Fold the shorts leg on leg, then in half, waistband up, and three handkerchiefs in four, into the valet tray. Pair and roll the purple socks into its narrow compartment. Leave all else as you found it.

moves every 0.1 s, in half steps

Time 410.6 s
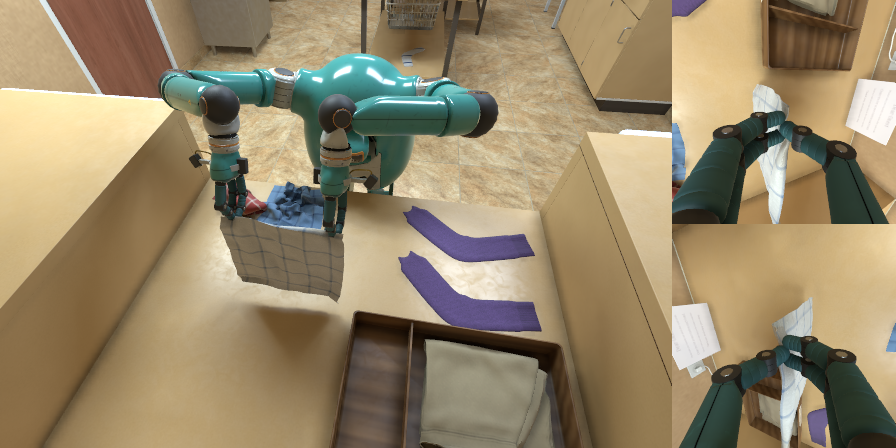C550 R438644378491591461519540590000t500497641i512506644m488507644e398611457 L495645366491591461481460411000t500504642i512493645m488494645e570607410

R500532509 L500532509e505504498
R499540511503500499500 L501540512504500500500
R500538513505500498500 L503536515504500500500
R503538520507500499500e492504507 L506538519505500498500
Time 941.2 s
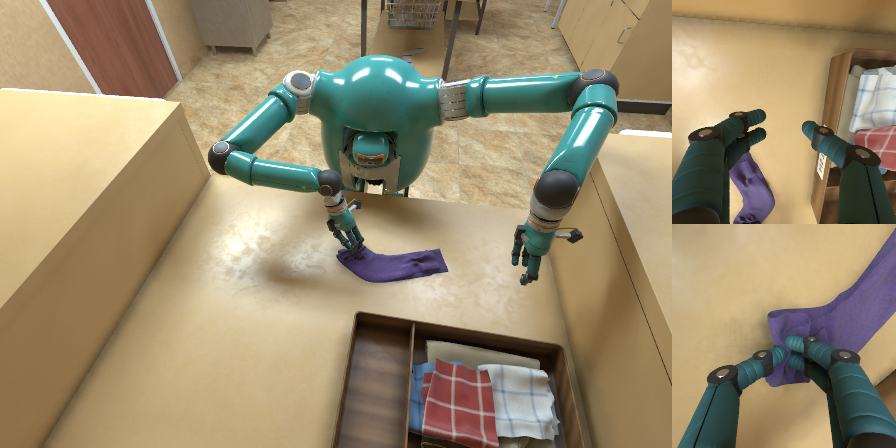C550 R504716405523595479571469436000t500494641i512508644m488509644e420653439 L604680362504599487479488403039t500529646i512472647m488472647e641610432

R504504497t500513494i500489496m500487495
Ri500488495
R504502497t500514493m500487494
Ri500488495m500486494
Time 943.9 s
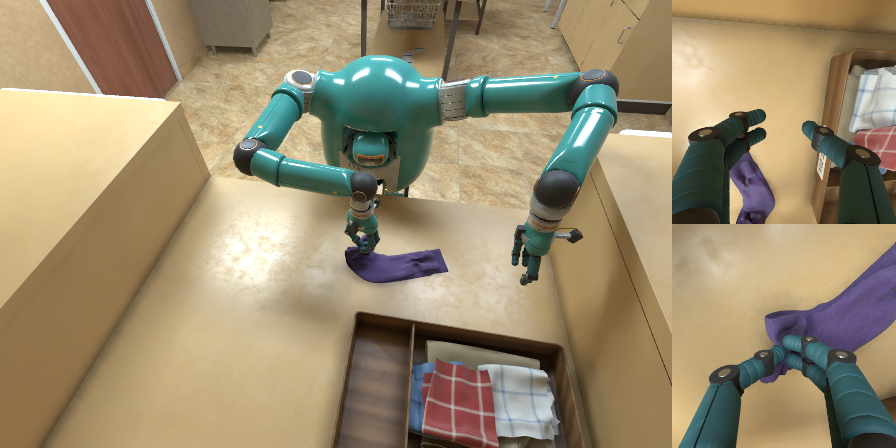C550 R513705400498600501584502445000t500494642i512507645m488508645e443643426 L604680362504599487479488403039t500529646i512472647m488472647e641610432

R520498488509488513500
R517498488507490513500
R510498494
R504498497501498503500
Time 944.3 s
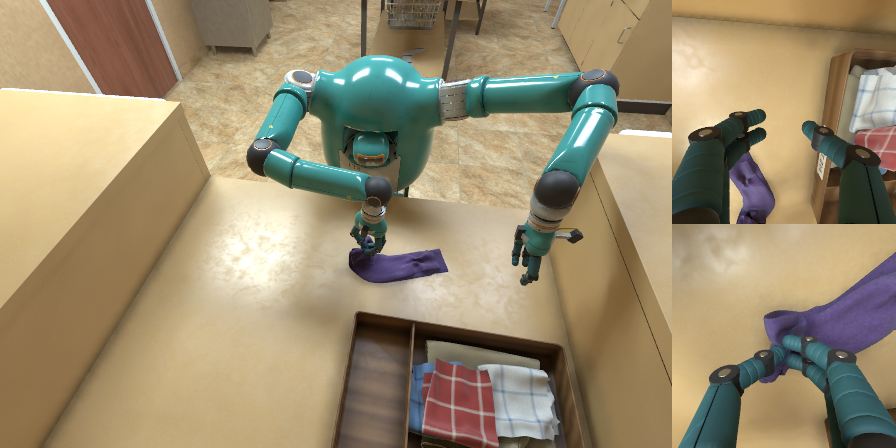C550 R515705398491599505586510450000t500494642i512507645m488508645e452642424 L604681362504599487479488403039t500529646i512472647m488472647e641610432

R500500500
hold
hold
R501500498504500506500
R503500499506498510500
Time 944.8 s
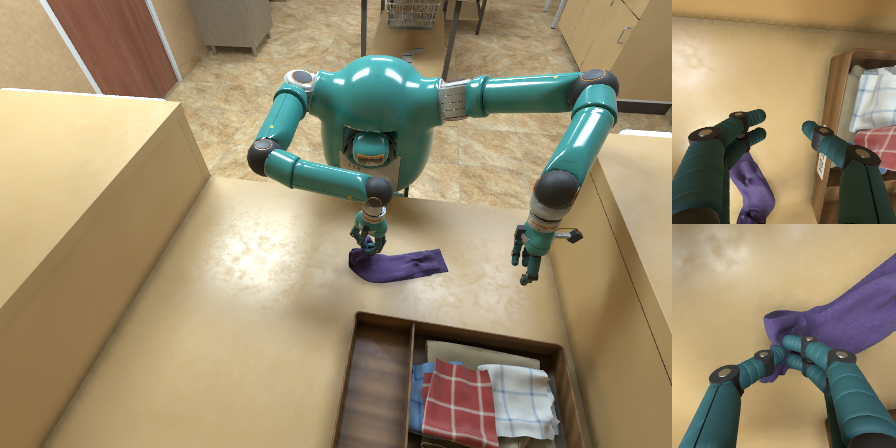C550 R515705398489599506586512451000t500494642i512507645m488508645e453642424 L604680362504599487479488403039t500529646i512472647m488472647e641610432

R505500498507496513500
R504500497508494515500
R504500497507494517500
R505500498507494517500m500486494
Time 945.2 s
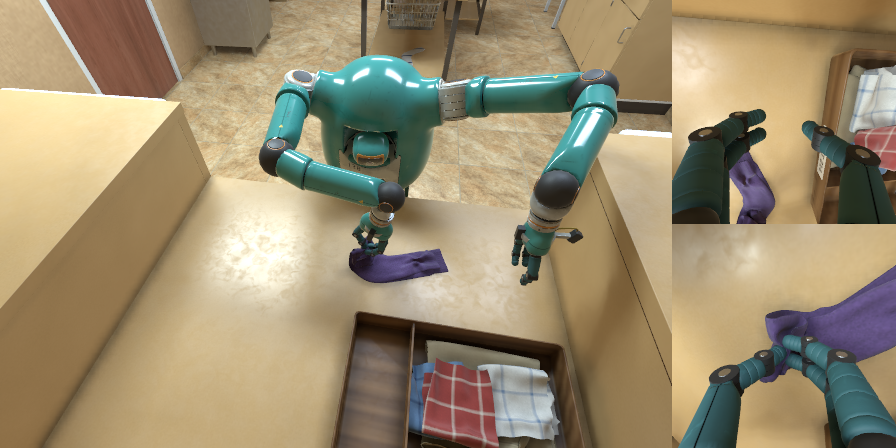C550 R516705398480597511586523454000t500494642i512507645m488508645e461641423 L604680362504599487479488403039t500529646i512472647m488472647e641610432

R506500496509496518500
R506500496509494518500e553486498
R508502497508494515500t500516492e551480501
R509502496506494514500
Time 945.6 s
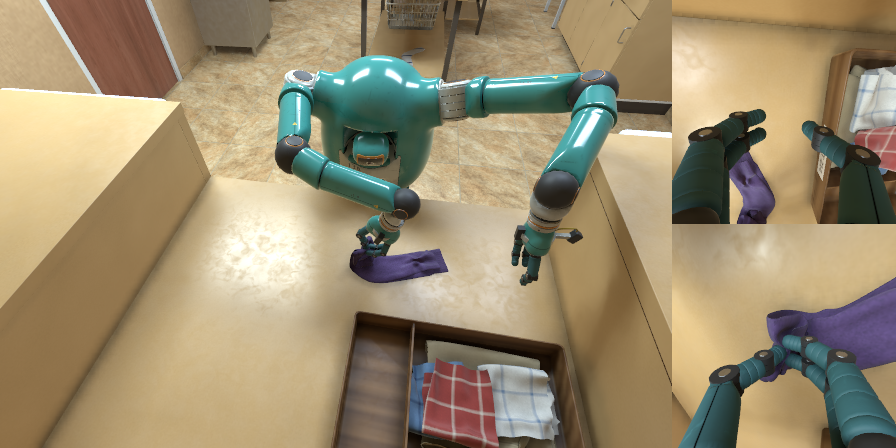C550 R517705397467593516584536460000t500494642i512507645m488508645e472639422 L604681362504599487479488403039t500529646i512472647m488472647e641610432

R510504494505494512500
R510512494504494509500t500516491i500487494m500485493
R511514492503492508500e540502505
R513514493503492508500e542498506
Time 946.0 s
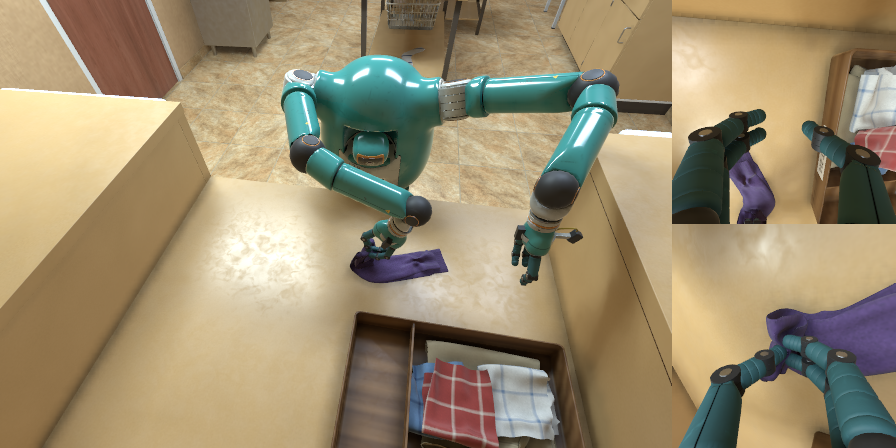C550 R519706396459590518582545465000t500494643i512507645m488508645e481640423 L604681362504599487479488403039t500529646i512472647m488472647e641610432

R514512494502494505500e538498506
R513512493501494503500e527500505
R511508492500494500500e520500505
R512508495499494497500
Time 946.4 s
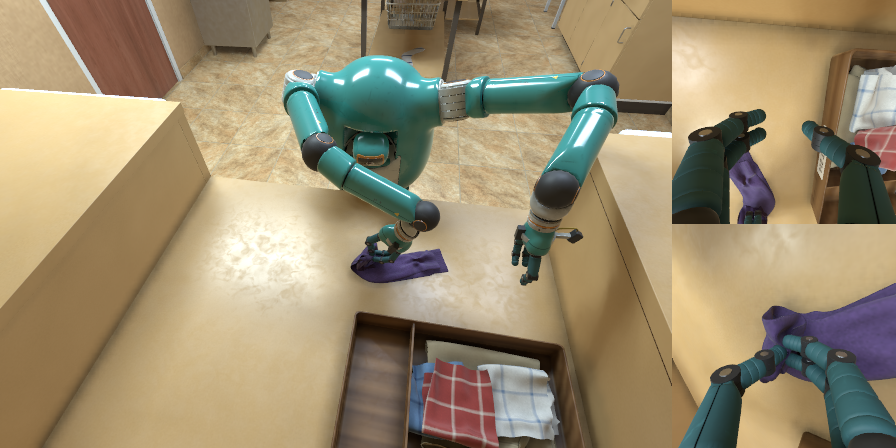C550 R522709394455588517583548470000t500494643i512507645m488508645e488640425 L604681362504599487479488403039t500529646i512472647m488472647e641610432

R510506494499494497500
R512508495499494497500
R513506493497496496500
R511506492497496492500
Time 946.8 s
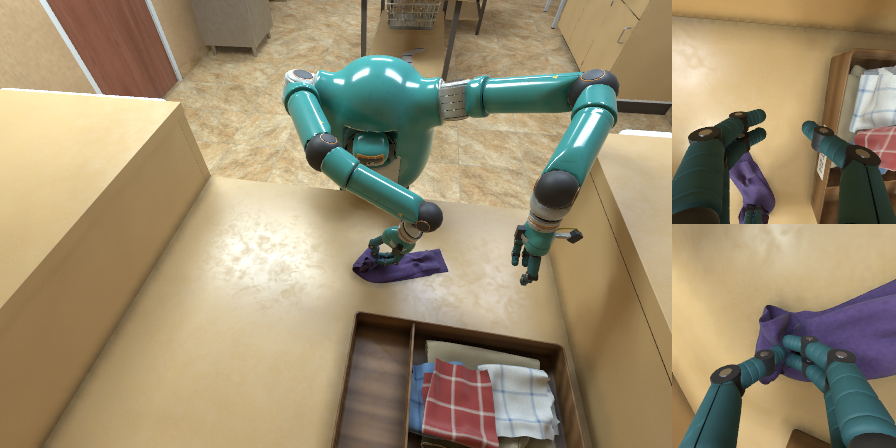C550 R524710393456589514585546473000t500494643i512507645m488508645e489640425 L604681362504599487479488403039t500529646i512472647m488472647e641610432

R508504493498496490500
R507504495497496492500
hold
hold
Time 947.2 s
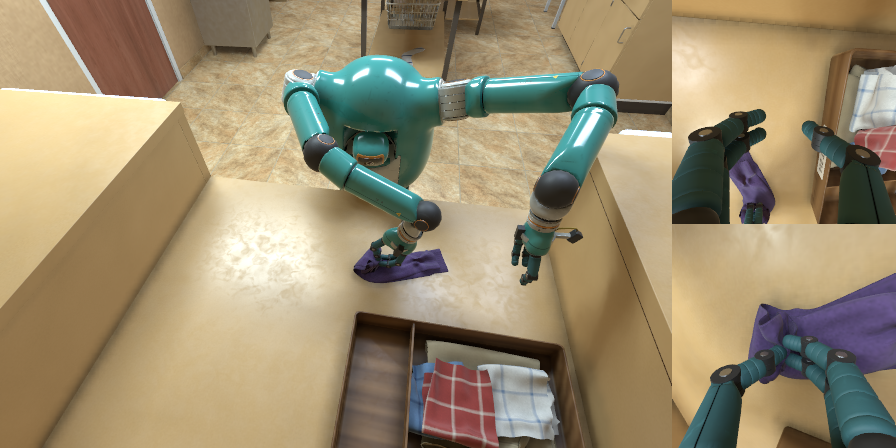C550 R526711392461591512588541475000t500494643i512507645m488508645e488640425 L604680362504599487479488403039t500529646i512472647m488472647e641610432

hold
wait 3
R503502499498498495500
R503504499496498489500
R503504499497500487500
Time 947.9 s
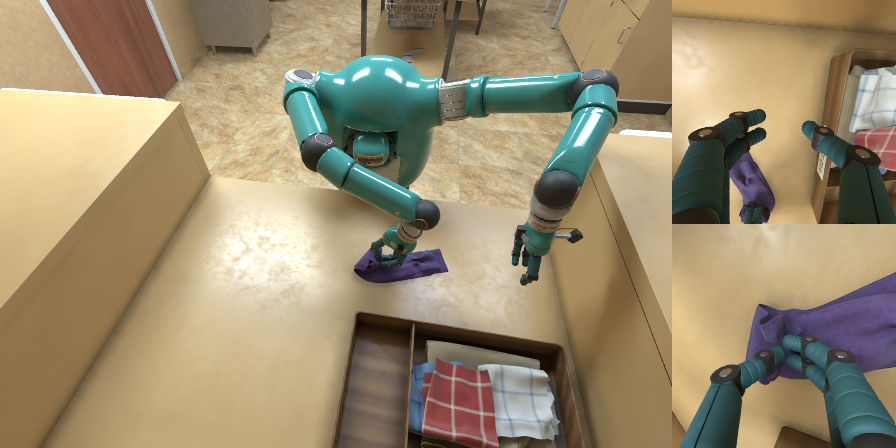C550 R526712392464593510589537475000t500494643i512507645m488508645e486640424 L604681362504599487479488403039t500529646i512472647m488472647e641610432

R503504499497500487500
R504506497496498487500
R505506498497498485500
R504504500497498485500
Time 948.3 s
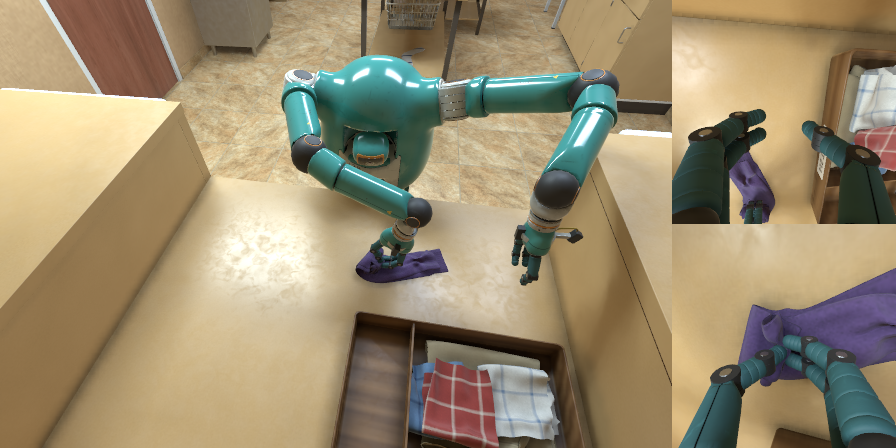C550 R527713391473596507593528475000t500494643i512507645m488508645e480640423 L604681362504599487479488403039t500529646i512472647m488472647e641610432

R503502499497500487500
hold
R502502501499500497500
hold
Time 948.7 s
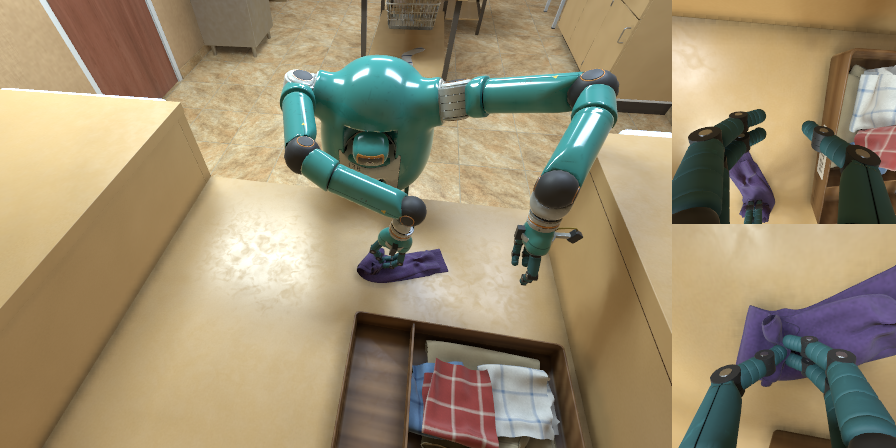C550 R528713391479598506594522475000t500495643i512507645m488508645e476640423 L604681362504599487479488403039t500529646i512472647m488472647e641610432

hold
R511498496498500495500
R521496495496500489500t500510495i500491496m500490496
R521496495497500487500t500496500i500503500m500502499
